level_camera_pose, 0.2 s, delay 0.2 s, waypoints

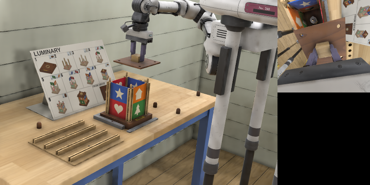R 25 419 1650, -1 100 0, -80 -1 60, 39. Base. Camera 1509, 2 33 94, 100 -7 0
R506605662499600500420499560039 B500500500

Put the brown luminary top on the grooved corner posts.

R506599638499600500418499557029
